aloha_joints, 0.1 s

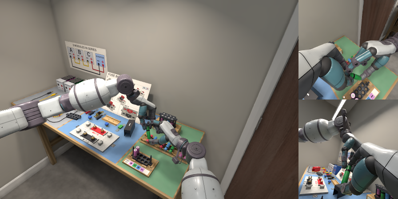R joints 42 26 -34 85 121 -47 -58, 712 29 1047, 3 84 -54, 42 48 77, 41, tips 21 16 154, 22 98 155, 9 56 79. L joints 69 35 -54 91 71 -75 32, 727 56 1067, -33 -27 -91, -90 38 22, 4, tips 22 -39 153, 24 -72 155, 9 -54 82. Torso joints 558. Base. Camera 144 -287 1622, 75 44 -50, 52 -85 4
[1.197, 0.603, -0.949, 1.594, 1.238, -1.314, 0.561, 0.03, 0.022, -0.039, 0.153, 0.024, -0.072, 0.155, 0.009, -0.054, 0.082, 0.739, 0.453, -0.590, 1.478, 2.114, -0.819, -1.012, 0.34, 0.021, 0.016, 0.154, 0.022, 0.098, 0.155, 0.009, 0.056, 0.079, 0.558, 0.000, 0.000, 0.000]

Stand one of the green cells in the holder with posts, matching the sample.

[1.196, 0.604, -0.949, 1.597, 1.239, -1.315, 0.561, 0.00, 0.022, -0.049, 0.150, 0.026, -0.058, 0.151, 0.009, -0.054, 0.080, 0.736, 0.453, -0.590, 1.480, 2.113, -0.817, -1.012, 0.35, 0.020, 0.015, 0.154, 0.022, 0.098, 0.155, 0.009, 0.055, 0.080, 0.558, 0.000, 0.000, 0.000]
